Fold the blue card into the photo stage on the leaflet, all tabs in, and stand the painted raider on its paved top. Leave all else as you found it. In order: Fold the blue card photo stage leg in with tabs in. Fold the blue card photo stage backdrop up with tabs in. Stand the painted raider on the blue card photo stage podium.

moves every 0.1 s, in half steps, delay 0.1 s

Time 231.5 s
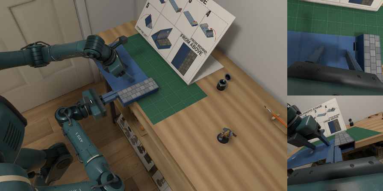C553 R486688391585501552552509415002e481686301 L491690418550584520539498408070e400677428

hold
hold
hold
R498496502
R498494502498498498500
hold
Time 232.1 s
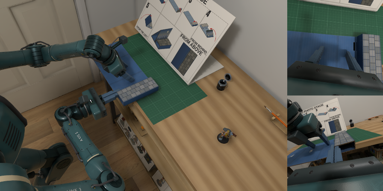C553 R485688392585501552552505415002e481686302 L491690418550584519539498408070e400677428

hold
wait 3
R498496502498498498500
R500494502496498497500
R500494500496498497500
hold
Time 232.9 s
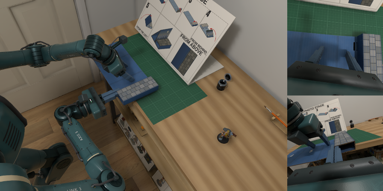C553 R485687392585501552552503415002e481686302 L491690418550584519539498408070e400677428

hold
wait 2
R500498500494498497500
R500498500493498495500
R498500502491498494500
R498504502489498492500
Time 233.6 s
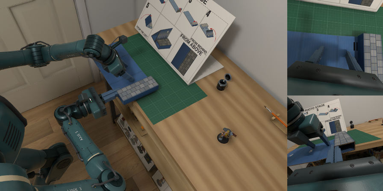C553 R485686392585501552552500415002e482685302 L491690418550584519539498408070e400677428

R498506502487498492500
R498506502485498491500
R498504502489498492500
R498506502
hold
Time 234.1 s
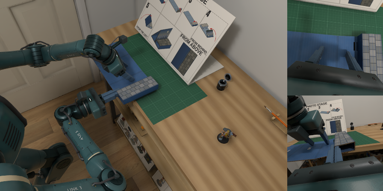C553 R485687392585500552552491415002e482684303 L491690418551584519539498408070e400677428

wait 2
R500508500500498500500
R500512500506498503500
R500514500509498506500
R500514502509500506500
R500514502506500503500
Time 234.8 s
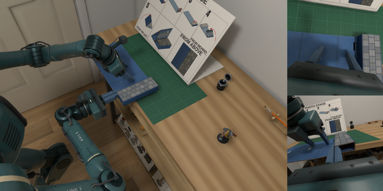C553 R486688392585500552552497415002e481686302 L491690418550584519539498408070e400677428

R500512502
hold
R499510504
hold
hold
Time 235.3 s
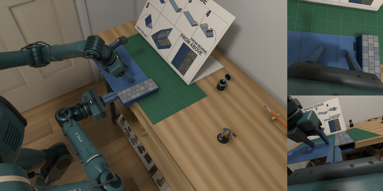C553 R486690391586500552552502414002e480687302 L491690418550584520539499408070e400677428

hold
R499508504496498499514
R499508504496500497500
R502504502496502497500
R500502502
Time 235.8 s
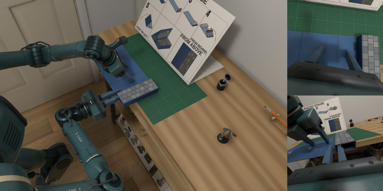C553 R485690392586500552552501414016e480687302 L491690418550584520539499408070e400677428

hold
hold
R502502500
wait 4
R504504499
hold
hold
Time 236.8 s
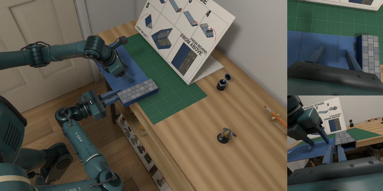C553 R485690392586500551551500414015e480687302 L491690418550584520539499408070e400677428

R502504500
hold
R502504500498500500484
hold
R502502500498502500500
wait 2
R502506500
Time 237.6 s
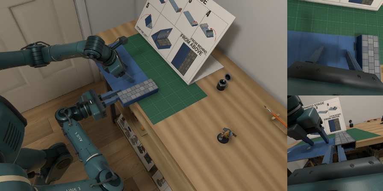C553 R485690392586500551551499414015e480687303 L491690418550584520539499408070e400677428

R502508500
hold
hold
hold
R499508504491498496500
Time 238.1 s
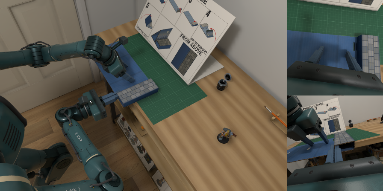C553 R486691392586500550550501414002e480687302 L491690418550584520539499408070e400677428

R499508506485498493500
hold
hold
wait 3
R499506504498500502514
R501504504503500505500
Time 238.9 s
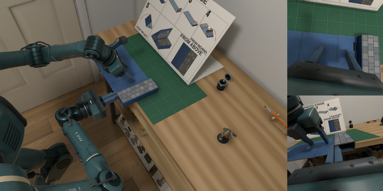C553 R485690392586500550550497414002e480687303 L491690418550584520539499408070e400677428

hold
R498502502
R489502494
R476502487e498500500
R463502479e492506499 L500512502
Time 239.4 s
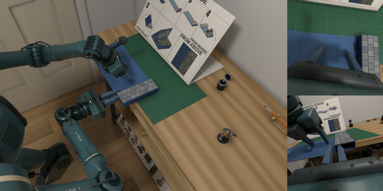C553 R485691392586500550550499414016e479687303 L491690418550584520538499408070e400677428

R458502476502498500500e484520489 L500506502
R470498486504490501500e488522475 L500490502
R484492501506478499500e508506467 L497474504e508476514
R486484510511464498500 L486460512e492464529
R480480510513452496500 L472462519501500496500
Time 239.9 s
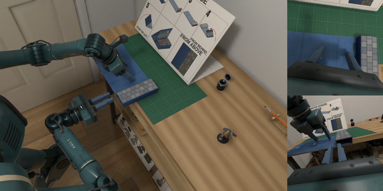C553 R476690388582499557557501418016e478690298 L491688418549585520538500408070e401675429

R475478512511448494500 L478472510495502483500
R475478512509448494500 L489480494486504465500
R476476510508446491500 L491476484476504443500
R474474509508446489500 L484468477469504427500
R476472510505448487500 L479460474460500423500
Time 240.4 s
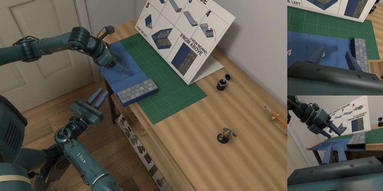C553 R470684391547489588588504453016e491680285 L486680419569571512534482408070e386677434

R478470510501448486500 L474456475449498427500e383568451
R486468510497450483500 L470456476442494432500e402574427
R494470511492452480500 L465458479434492439500e419568413
R516476513485460481500 L460460484426492447500
R536484515477470483500 L458464488423494457500
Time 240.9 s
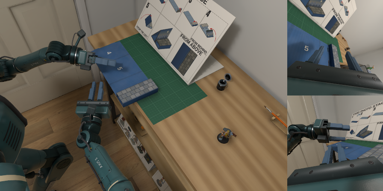C553 R466675393500487599600491499016e501663276 L478668412599515495508427432070e357695420

R548494515470478486500e520428492 L457472492417498466500
R552504514465484489500e516428499 L458478498415504474500
R557514513457486490500e513424507 L461486503414508482500
R557518509453488491500 L464492505413510486500
R556520506449492490500 L466498510413512488500e464498475
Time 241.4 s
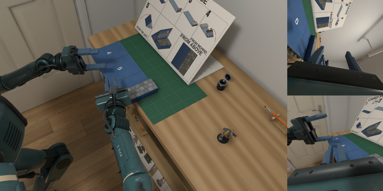C553 R478674397479517596596483524016e506644275 L466661411598482497482402502070e345702401

R554520504447494490500 L469502514413514488500e461490489
R554518504447496490500e493426546 L470506519413514486500e470496476
R553520502447498492500e488444551 L474510520415512486500e486512446
R553520500446502494500e484448564 L477512522415512484500
R549514499448504494500 L477512524414512484500
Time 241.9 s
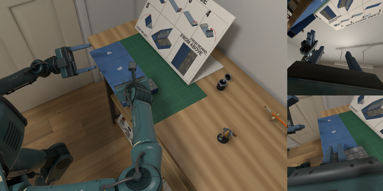C553 R493679398477561576593491536016e506623285 L458662415595470505476438575070e337703392

R539512497456504496500 L479516527412510483500
R527508499468504496500 L480518529414506484500
R514504499484502497500 L480522531414504484500
R506500499494500499500 L480522531414502484500
L482526533414500484500
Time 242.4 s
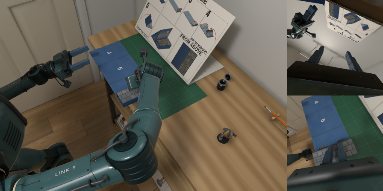C553 R501682398481583552594500535016e501616298 L452667423591466525480517596070e336704379

L484528534413500486500
L484530534413500486500
L481534535413500486500e478484530
L481536535413500486500e480484531
L484534534417500484500e485484528
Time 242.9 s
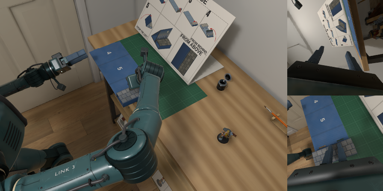C553 R502682398481584551594500535016e501616298 L447674432587483546489585552070e330701383

L489526526432500485500e490488519
L492520519451500489500e493492513
L496510509475500493500e497496507
L498504502
hold
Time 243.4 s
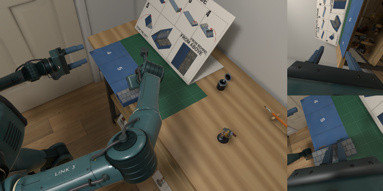C553 R502682398481584551594500535016e501616298 L444681438587500550500600500070e327698388

hold
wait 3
R498498500
hold
hold
hold
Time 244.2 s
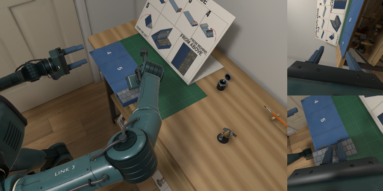C553 R501681398481584551594500535016e501616298 L444681438587500550500600500070e327698388

R498504500500500500540 L504514503500500500462
R494506499500502500540 L507528507
R494508499500502500538 L514542513
R496508499 L521546516
R498516500 L529536520
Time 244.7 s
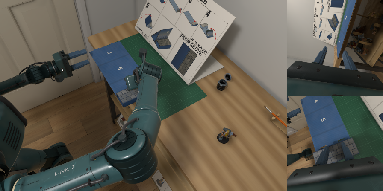C553 R500683398481584552594500534045e501616298 L446688440586499550501600500046e329700386

R498520502 L533520520
R498514502 L531510518
R498512502 L526504515
L514502511
hold
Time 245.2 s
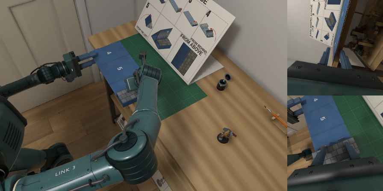C553 R500684398481583552594500534060e501617298 L454691444586499550501600500032e337704389

hold
hold
L500500500
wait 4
L502502500
hold
hold
L500502500
hold
hold
L502500502500500500468
L504500503
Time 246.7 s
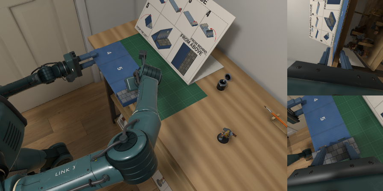C553 R500684398481583552594500534060e501617298 L454692444586499550501600500032e338704389

hold
L502500502502500500500
L500496502513500507500
L500488500526498515500e492492523
L502480498540498524500e489484537
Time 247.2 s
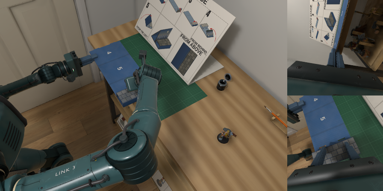C553 R500684398481583552594500534060e501617298 L454691445586499550497600507002e337703392

L505474497553500530500e490480543
L505472493559500533500e493478548
L508474489559500533500
L509476485559500533500
L511478484560500536500
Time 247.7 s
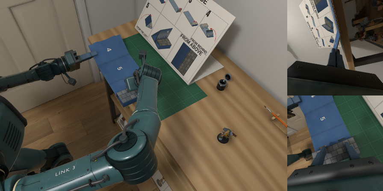C553 R500684398481583552594500534060e501617298 L455684443586499550473584548002e335698402

L514482482560500536500e506470556
L514486480559500533500e510470555
L514490478559500533500
L515492476560500536500
L517498477560500536500
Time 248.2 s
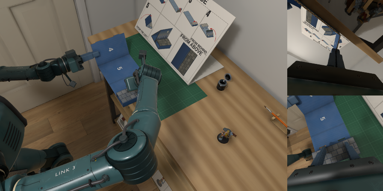C553 R500684398481583552594500534060e501617298 L459679437586499551453535581002e338691416

L517502477559500533500
L517506477559500533500e525488527
L517510477560500536500e528488526
L517514477560500536500e527494517
L514518478558500535500e524498513
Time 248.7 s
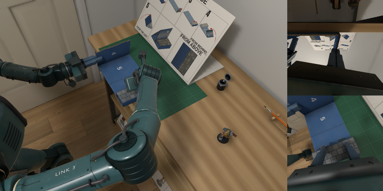C553 R500684398481583552594500534060e501617298 L463678429586499551451472583002e344688423

L514522480558500535500e524498511
L514524482560500536500e523498508
L511522484560500536500e521498508
L511514486558500535500e522496510
L511494486559500533500e526492515
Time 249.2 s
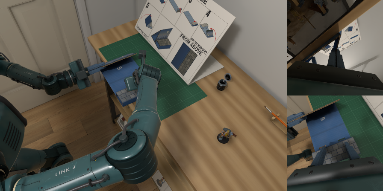C553 R500684398481583552594500534060e501617299 L467684423586499550472416547002e352687427

L512476482559500533500e531488518
L514468478559500533500
L517470475559500533500
L520474471561500534500
L522478468559500533500
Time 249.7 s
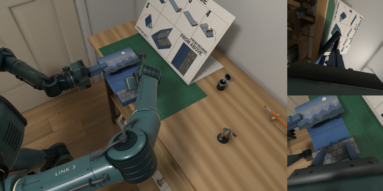C553 R500684398481583552594500534060e501617299 L470678418586500551499400501002e359685430

L523484466559500533500
L525490464559500533500e555498502
L525496464561500534500e557496501
L525502464561500534500e553498498
L525508466559500533500e550500493
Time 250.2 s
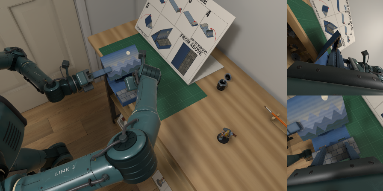C553 R500684398481583552594500534060e501617298 L475674408586499551529419449002e373685431

L523512466559500533500e547498490
L522518470555500531500e542498492
L519520473551500530500e538496493
L516520481544500525500
L513516486533500518500
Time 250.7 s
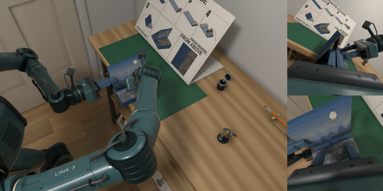C553 R500684398481583553594500534060e501617298 L480677400586499551548467419002e385684429

L507510493519500510500
L504506499506500503500
hold
hold
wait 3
L504506499506500503500
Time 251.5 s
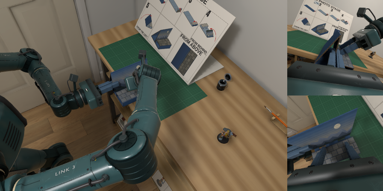C553 R500684398481583553594500534060e501617298 L482679397586499551550485415002e388684428

L507510493511500506500
L507508495509500506500
hold
L502502502
hold
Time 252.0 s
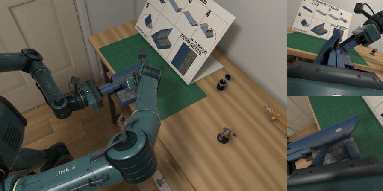C553 R500684398481583553594500534060e501617298 L482680396586500550550491414002e389684428

hold
L504506501506500501500
L504508499509500504500
L505510497513500507500
L505510497515500509500
L504510499
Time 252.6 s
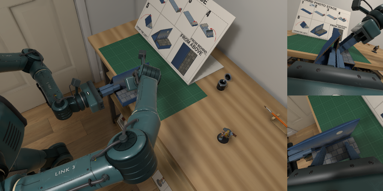C553 R500684398481583553594500534060e501617298 L483681395586499550550499414002e390684427

L504508499506500503500
hold
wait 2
R503492496500500500500 L502504500502500502500
R505470493 L500504502500500500500
R510452490500502500500
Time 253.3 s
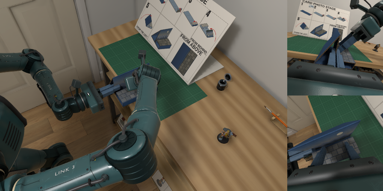C553 R500684398481583552594500534060e501616298 L483681395586499551551502414002e390684427

R515446485500506500500 L500502502
R527434475502512500500 L506502503
R537420466502516500500 L509502506
R547414458502518500500e491452449 L515502509
R552418453502520500500 L520504514
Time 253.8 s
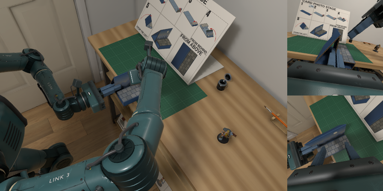C553 R506667392486582555597500526060e501608290 L484681396586498551551501414002e390684427

R557426448502522500500 L524504515
R562434442502524500500 L524504515
R567446437502526498500 L524504515
R571456436502528498500 L522504514
R578468433502528500500 L522504514
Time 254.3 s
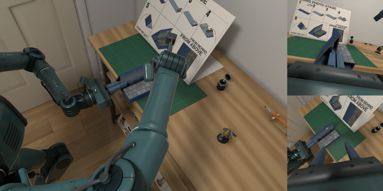C553 R521648377498581559600499505060e499599274 L490681400586498550550501414002e392682428

R582482430502530500500e493496452 L522504514
R584498430502530498500e494500456 L520504512
R584512432504530499500e497508461 L513504508
R583528436504530501500e505526464 L507504505
R581542440502528500500e510536469
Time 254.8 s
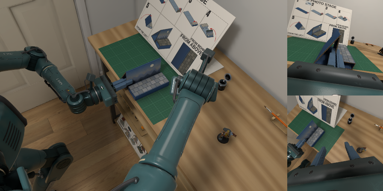C553 R543644359515579559597499477060e497599262 L494681403586499550550501414002e394681428

R577556447502526498500
R574564453502522498500
R567574460502520500500e516546493
R561576469502518500500e516550499
R551572477502514498500e513538507
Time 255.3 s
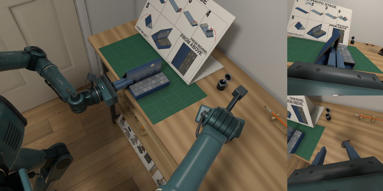C553 R563659345528578556590500455060e501610256 L495681403586499550550501414002e394681428

R539560485500510498500e509530508
R522536492e507518507
R507514497500502500500
R500500500
hold
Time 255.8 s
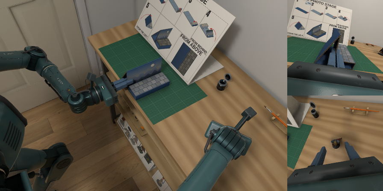C553 R572672341532577554586500448060e503617258 L495681403586499550550501414002e394681428

hold
hold
R503510507 L500504500502500502514
R506520513
R510532522
R511538527
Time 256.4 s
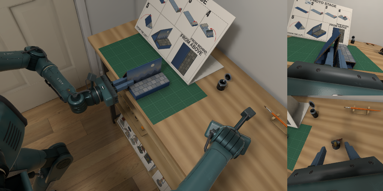C553 R573675343533577554586500448060e504618259 L495682403586499550550502414016e394681428

R514536525
R512530521 L498498498
R509524516 L487498492
R508520512 L472500485e493502503
R505512507 L455498477e485504503
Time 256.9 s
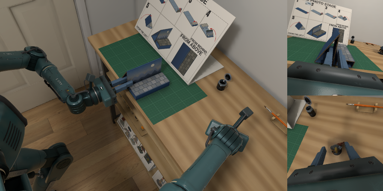C553 R576683348532578554586500448060e506623267 L493681402586499550550502414016e393681428

R502504502 L442490473e477508502
L435484476e473508503
L439482480e477504506
L463488489
hold
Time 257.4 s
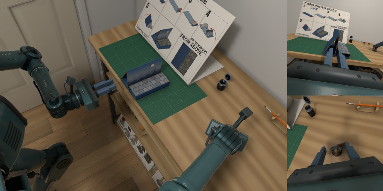C553 R576684349533577554586500448060e506624269 L478678396587499550550502414016e388683429

L500500500
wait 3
R500500502500500500468
R502502502
hold
hold
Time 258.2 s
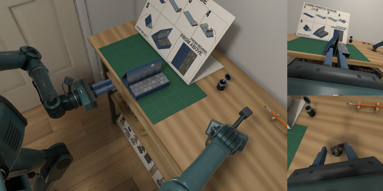C553 R576684349533577554586500448050e506624269 L477678395586499550550502414016e387683429

hold
R498496500
R496480499
R488460500500496500492
R463444513500486500500
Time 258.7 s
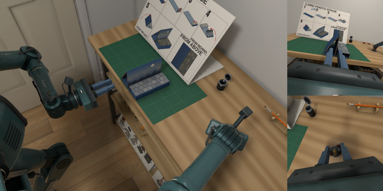C553 R576683349533577554586500448034e506623268 L477678395586499550550502414016e387683429

R440442529498478500500
R424452545498472502500
R420466556500468502504e497480507
R419480562502464502500e499488516
R419486564500464500500e502496523
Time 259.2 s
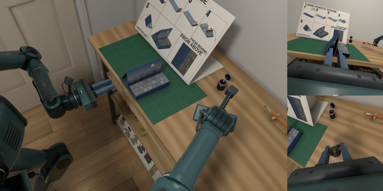C553 R558669360519578560595500470033e504616267 L477678395586499550550502414016e387682429

R418492566500466500500e503502529
R420496566500466500500e503502537
R422500569500466500500
R422502571500466500500
R424506571500466502500
